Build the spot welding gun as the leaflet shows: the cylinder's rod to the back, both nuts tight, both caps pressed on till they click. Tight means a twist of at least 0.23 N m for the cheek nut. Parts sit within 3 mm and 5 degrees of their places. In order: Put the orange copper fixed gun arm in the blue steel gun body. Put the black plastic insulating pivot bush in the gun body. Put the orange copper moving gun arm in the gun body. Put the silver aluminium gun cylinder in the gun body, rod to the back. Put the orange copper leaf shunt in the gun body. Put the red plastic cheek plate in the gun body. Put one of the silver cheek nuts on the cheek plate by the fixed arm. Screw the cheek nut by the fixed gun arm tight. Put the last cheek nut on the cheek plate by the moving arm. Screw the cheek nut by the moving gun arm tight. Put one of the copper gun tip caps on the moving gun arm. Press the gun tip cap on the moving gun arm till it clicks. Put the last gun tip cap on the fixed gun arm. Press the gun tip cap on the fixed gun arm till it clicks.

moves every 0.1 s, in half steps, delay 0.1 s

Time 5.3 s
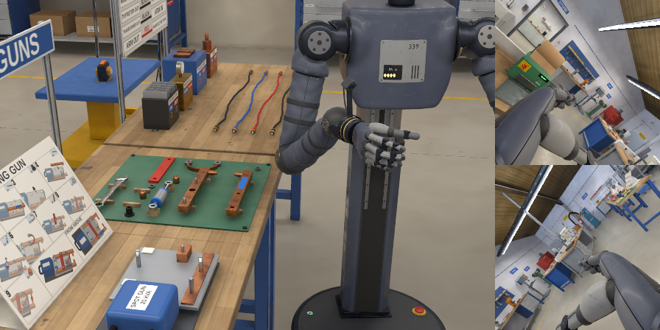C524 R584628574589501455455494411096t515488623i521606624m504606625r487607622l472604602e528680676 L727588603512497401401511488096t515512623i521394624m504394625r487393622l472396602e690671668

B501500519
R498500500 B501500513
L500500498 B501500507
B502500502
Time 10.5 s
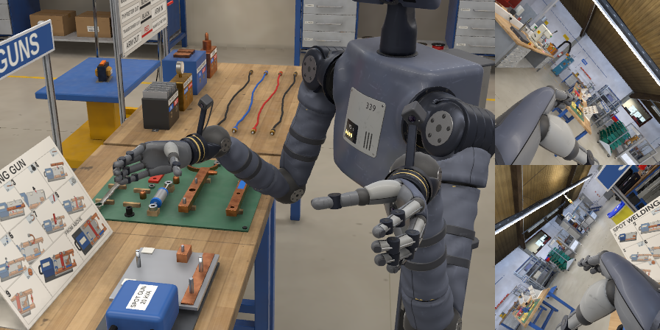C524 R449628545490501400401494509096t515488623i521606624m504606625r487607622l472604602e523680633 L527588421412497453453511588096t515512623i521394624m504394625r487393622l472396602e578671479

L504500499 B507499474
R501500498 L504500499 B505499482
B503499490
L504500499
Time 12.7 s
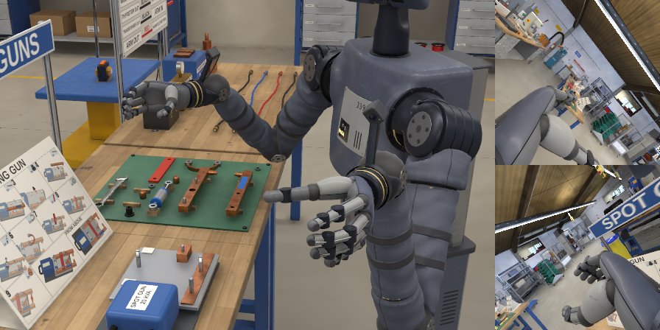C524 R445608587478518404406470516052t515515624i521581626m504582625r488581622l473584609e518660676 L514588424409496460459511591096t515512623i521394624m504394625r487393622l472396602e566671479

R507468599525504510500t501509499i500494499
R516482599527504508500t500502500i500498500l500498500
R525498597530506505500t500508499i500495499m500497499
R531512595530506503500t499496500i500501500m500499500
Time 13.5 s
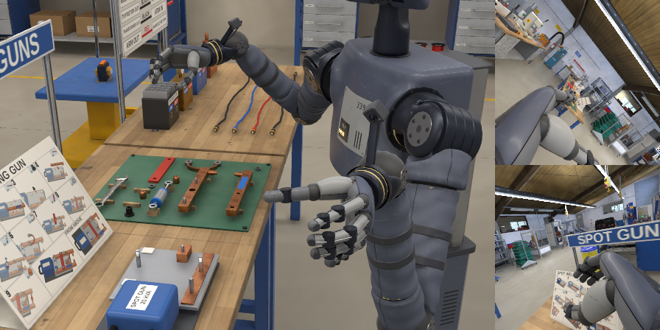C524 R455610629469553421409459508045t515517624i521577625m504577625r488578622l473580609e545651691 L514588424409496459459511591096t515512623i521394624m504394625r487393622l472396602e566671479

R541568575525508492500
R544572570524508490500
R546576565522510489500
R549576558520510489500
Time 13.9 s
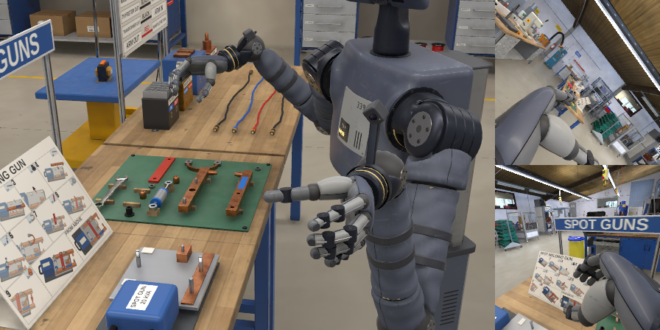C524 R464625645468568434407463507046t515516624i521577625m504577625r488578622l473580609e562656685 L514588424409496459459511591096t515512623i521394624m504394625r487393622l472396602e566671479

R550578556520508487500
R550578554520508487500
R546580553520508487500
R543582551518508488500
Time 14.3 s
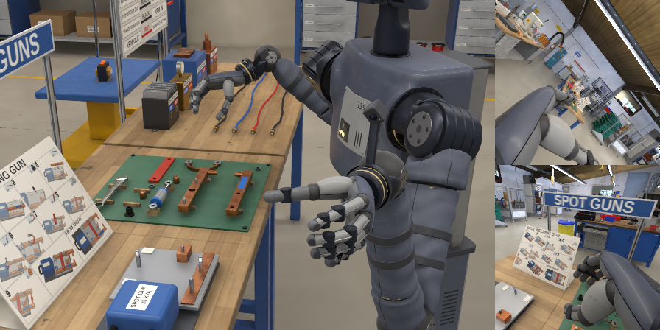C524 R475642657470579447405470508046t515516624i521577625m504577625r488578622l473580609e578658676 L514588424409496459459511591096t515512623i521394624m504394625r487393622l472396602e566671479

R539586550516508488500
R535590545513510487500
R531592544513510487500
R529594542513508487500
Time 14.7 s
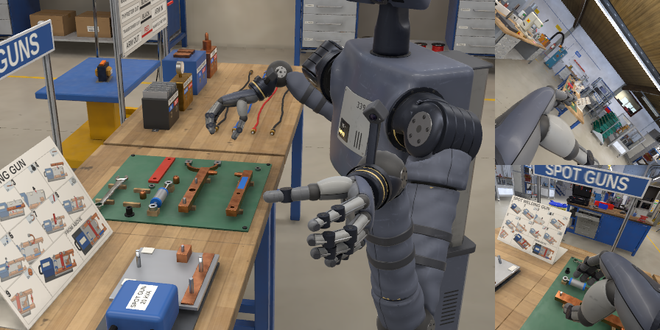C524 R482659667474586457403477511046t515516624i521577625m504577625r488578622l473580609e587659669 L514588424409496459459511591096t515512623i521394624m504394625r487393622l472396602e566671479

R529594542513508487500
R529594542511510487500
R526590541512508489500
R525582535512508489500
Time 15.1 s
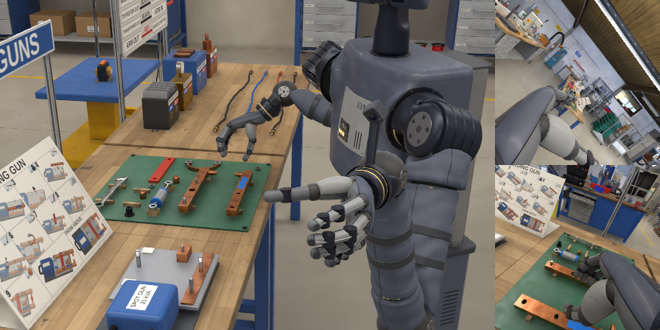C524 R490682677481592467402486517046t515516624i521577625m504577625r488578622l473580609e594659660 L514588424409496459459511591096t515512623i521394624m504394625r487393622l472396602e566671479

R519562526508506492500
R512540518505504495500
R506518509503502497500
hold
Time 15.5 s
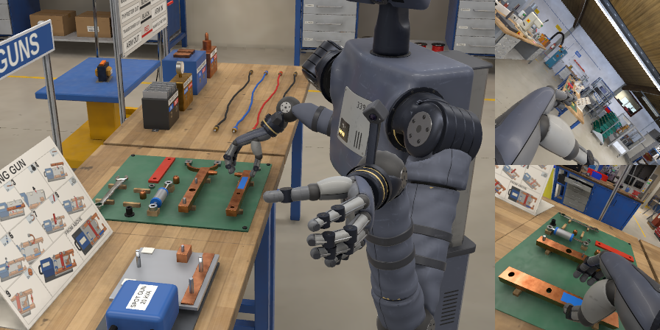C524 R493694683485595472402490520046t515516624i521577625m504577625r488578622l473580609e595660658 L514588424409496459459511591096t515512623i521394624m504394625r487393622l472396602e566671479

R500500500
hold
hold
R498504499
R497512497
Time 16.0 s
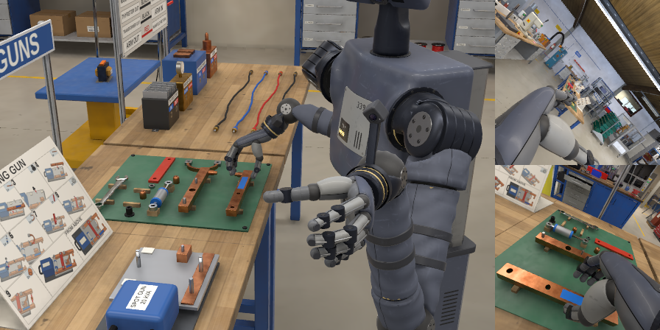C524 R494694683486595473402491520046t515516624i521577625m504577625r488578622l473580609e595660658 L514588424409496459459511591096t515512623i521394624m504394625r487393622l472396602e566671479

R496522493
R494528491
R494532491
R496532491
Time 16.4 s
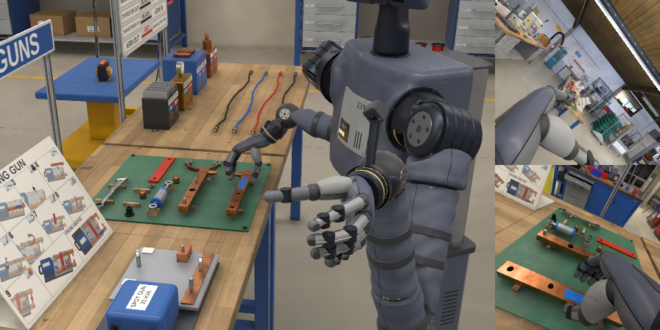C524 R493700681486595473402491520046t515516624i521577625m504577625r488578622l473580609e594662655 L514588424409496459459511591096t515512623i521394624m504394625r487393622l472396602e566671479

R496528493
R499524496
R499516496
R500510498
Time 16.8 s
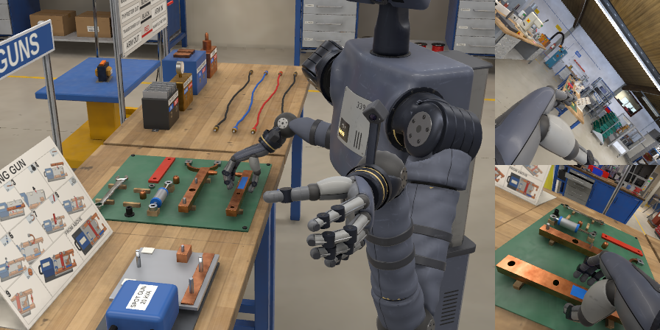C524 R492705680486595473402491520046t515516624i521577625m504577625r488578622l473580609e593663654 L514588424409497459459511591096t515512623i521394624m504394625r487393622l472396602e566671479

hold
hold
Rt500504500i500496500m500496500r500496500l500496500
Rt500505500i500495500m500495500r500495500l500495500
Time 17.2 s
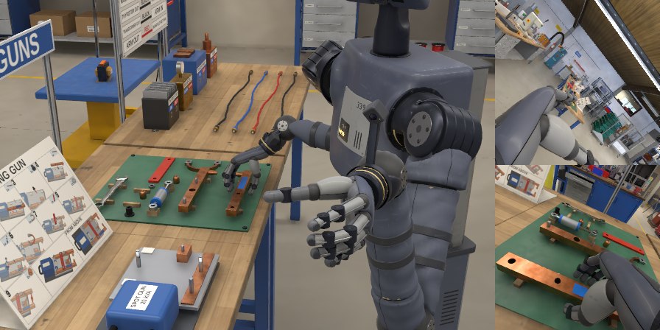C524 R492706680485595473402491520045t515517624i521576625m504577625r488577622l473579609e593664653 L514588424409496459459511591096t515512623i521394624m504394625r487393622l472396602e566671479

Rm500495500r500495500
Rt500504500i500496500m500495500r500495500l500495500
Rt500503500i500496500m500495500r500495500l500495500
Rt500503500i500496500m500495500r500495500l500495500
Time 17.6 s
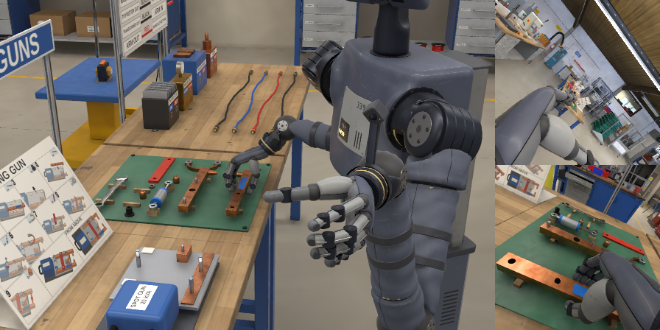C524 R492706680485595473402491520033t515522624i521570625m504570625r488571622l473573609e593664653 L514588424409496459459511591096t515512623i521394624m504394625r487393622l472396602e566671479

Rt500503500i500496500m500495500r500495500l500495500
Rt500503500i500496500m500495500r500495500l500495500
Rt500504500i500496500m500495500r500495500l500495500
Rt500501500i500496500m500499500r500499500l500495500
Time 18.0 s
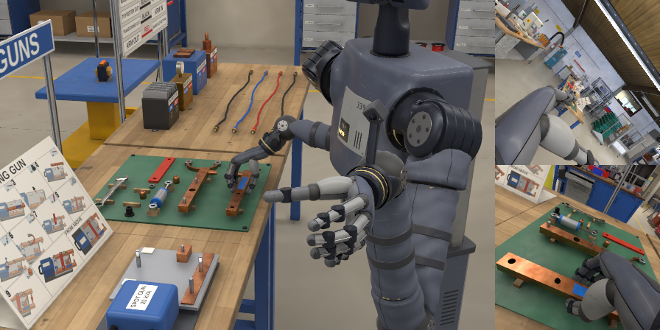C524 R492706680485595473402491520027t515524624i521566625m504566626r488566622l472567609e593664653 L514588424409496459459511591096t515512623i521394624m504394625r487393622l472396602e566671479

Rt500499500i500495500m500501500l500495500
Rt501507499i500497499m500497499r500498499l500499500
Rt502521494i500492497m500493497r500497499l501498500
Rt503532489i499486495m500490497r500496499l501497499
Rt504534487i499484494m500490496r500495499
hold
R500500500i500484494m501490496r501495498l500497500
Rr501494498
hold
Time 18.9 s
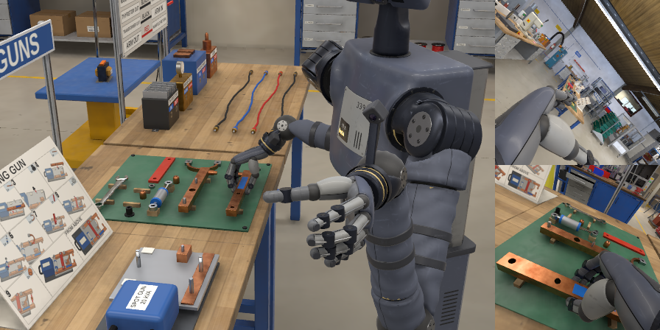C524 R492706680486595473402491519023t515527624i521564625m504564625r488564622l472565610e593664654 L514588424409496459459511591096t515512623i521394624m504394625r487393622l472396602e566671479

R500498500
R500496498
R500490500t503533487r500495499l501496499
R500482500
R500468500
R500456498e501496506
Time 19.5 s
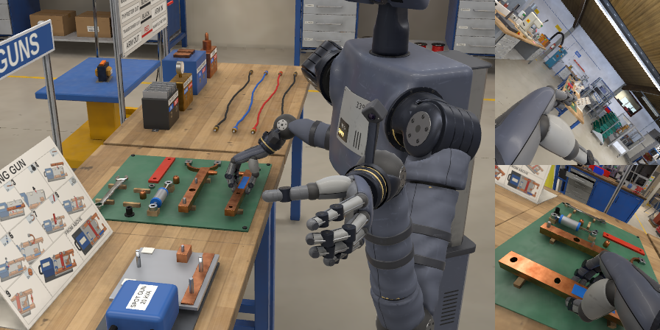C524 R492704680486595473402491520023t516526624i521564625m504563625r487563622l473563609e593663654 L514588425409497459459511591096t515512623i521394624m504394625r487393622l472396602e566671479

R501454498
R502450500500500500500
R500456502
R500470500
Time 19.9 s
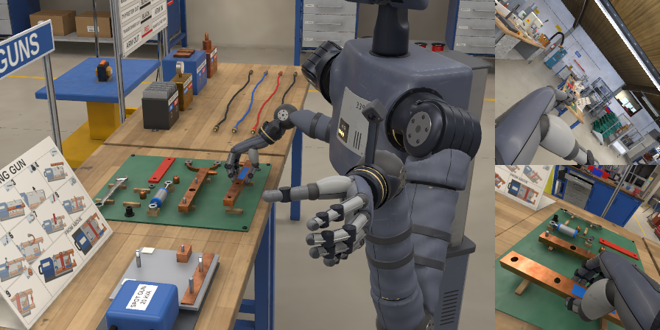C524 R492697680486595473402491520023t516526624i521564625m504563625r487563622l473563609e594662656 L514588425409497459459511591096t515512623i521394624m504394625r487393622l472396602e566671479

R502484500
hold
hold
hold
hold
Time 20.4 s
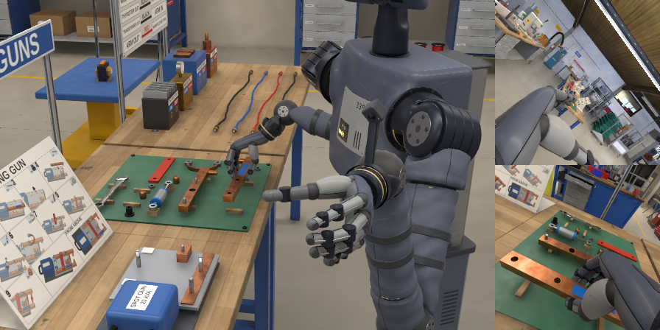C524 R492695680486595473402491520023t516526624i521564625m504563625r487563622l473563609e594661657 L514588425409497459459511591096t515512623i521394624m504394625r487393622l472396602e566671479

hold
Rt501534486r501496499l501499500
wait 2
R499482486
R495472470
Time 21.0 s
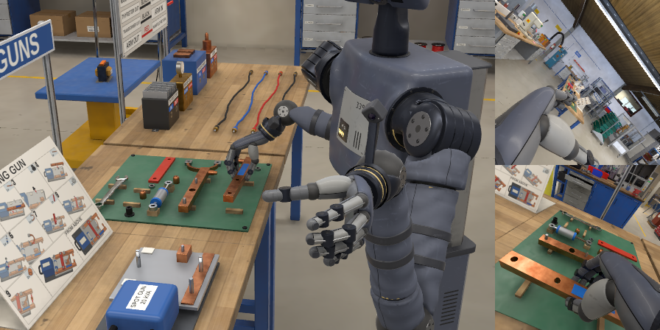C524 R492694679486595473402491520023t516526624i521564625m504563625r488563622l473563609e594662656 L514588425409497459459511591096t515512623i521394624m504394625r487393622l472396602e566671479

R488458449
R480448435500498500500
R464444428
R451446432e455516527
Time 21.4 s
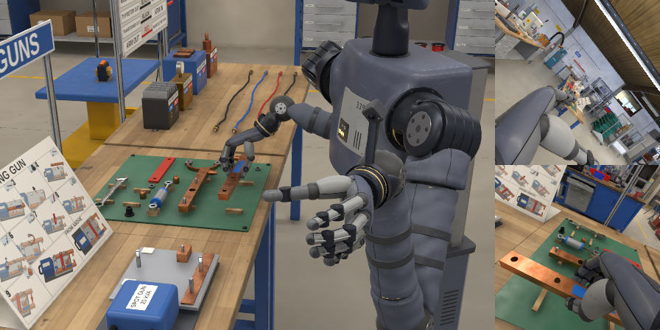C524 R487686666486595473402491519023t516526624i521564625m504563625r488563622l473563609e591664656 L514588425409497459459511591096t515512623i521394624m504394625r487393622l472396602e566671479

R434452438e434514551
R421458445500498500500e412520552
R419462443e396528539
R421462439498498500500
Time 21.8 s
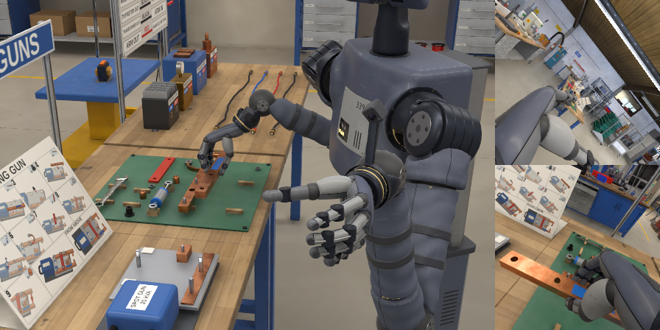C524 R472679655487595473402491518022t516526624i521564625m504563625r488563622l473563609e579667664 L514588425409497459459511591096t515512623i521394624m504394625r487393622l472396602e566671479

R431466428
R442470419500498500500t500533487r500495498l500499500
R454478410
R465486406
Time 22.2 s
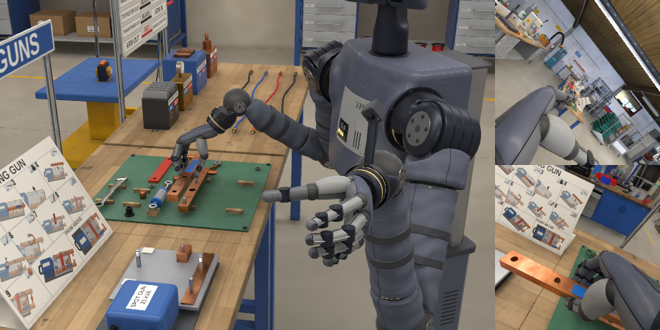C524 R456674637488595472402492517023t515526624i521564625m504563625r487563622l473563609e552673666 L514588425409497459459511591096t515512623i521394624m504394625r487393622l472396602e566671479

R478496400498498500500
R490504399
R505510400500498500500
R517516401e496526439
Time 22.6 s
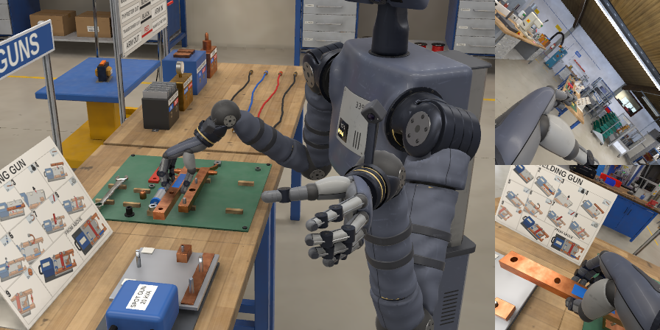C524 R453677615489595472402493516023t515526624i521564625m504563625r487563622l473563610e542678657 L514588425409497459459511591096t515512623i521394624m504394625r487393622l472396602e566671479

R530520404498498500500
R544522409498496500500
R556522417
R562522423e536504485
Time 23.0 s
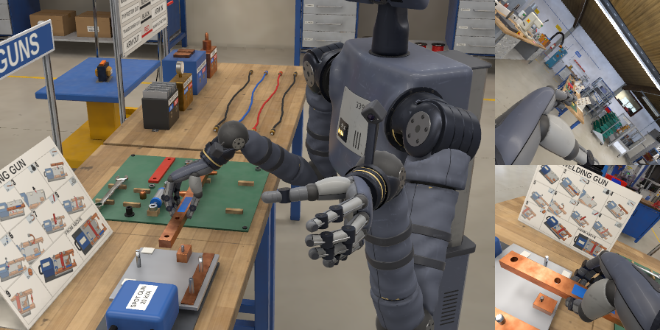C524 R459683597489595471401493514023t515526624i521564625m504563625r487563622l473563610e546681647 L514588424409497459459511591096t515512623i521394624m504394625r487393622l472396602e566671479

R560522432e524498507
R549520445498498500500m500491497l501498499e510496514
R533514465e504500509
R519506483e504500501
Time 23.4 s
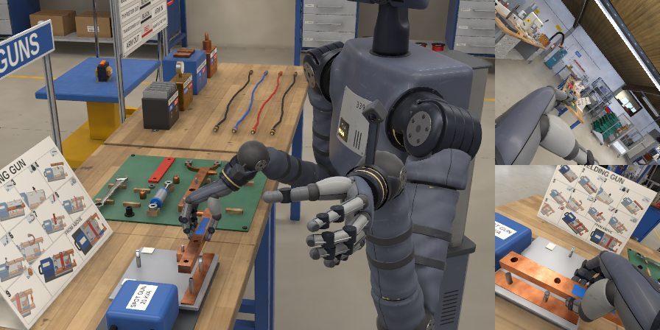C524 R471689583489595471401492513023t515526624i521564625m504563625r487563622l473563609e552681646 L514588424409497459459511591096t515512623i521394624m504394625r487393622l472396602e566671479

R509498494e503500497
Rl500499500e500500498
hold
hold
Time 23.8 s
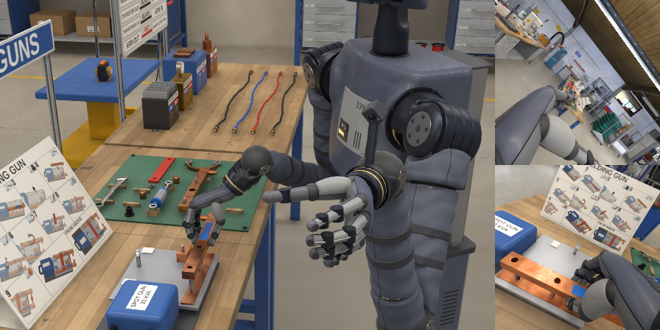C524 R472690582489595470401492513023t515526624i521564625m504563626r487563622l473563609e553681646 L514588424409497459459511591096t515512623i521394624m504394625r487393622l472396602e566671479

hold
hold
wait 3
R503494503
R503496503
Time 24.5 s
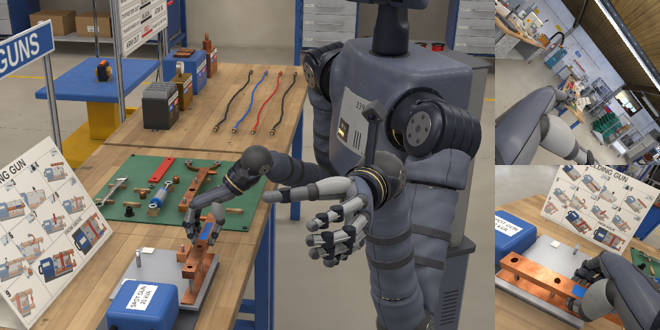C524 R472690582489595470401492513023t515526624i521564625m504563626r487563622l473563609e553681646 L514588424409497459459511591096t515512623i521394624m504394625r487393622l472396602e566671479

R505498503498502500500
R504500501
R504502501
R504504499
